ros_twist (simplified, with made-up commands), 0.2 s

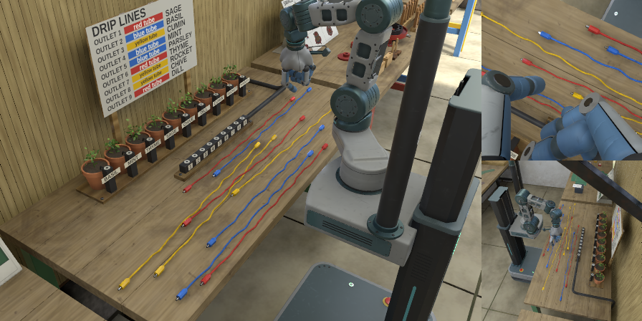R 404 -233 216, 1 -20 -98, 34 92 -19, 35, tips 0 -41 158, -18 0 124, 0 13 155, 22 0 95. Base. Camera -228 1054 916, 46 -68 -58, -83 -55 -1

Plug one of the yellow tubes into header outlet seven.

twist: {linear: {x: 0.173, y: 0.055, z: -0.046}, angular: {x: -0.52, y: -0.15, z: -0.89}}
gripper: {position: 0.024}
thumb: {thumb_x: 0.000, thumb_y: 0.000, thumb_z: 0.000}
index: {index_x: 0.000, index_y: 0.000, index_z: 0.000}
middle: {middle_x: 0.000, middle_y: -0.036, middle_z: -0.021}
ring: {ring_x: 0.000, ring_y: 0.000, ring_z: 0.000}
cmd_vel: {linear: {x: 0.000, y: 0.000}, angular: {z: 0.00}}
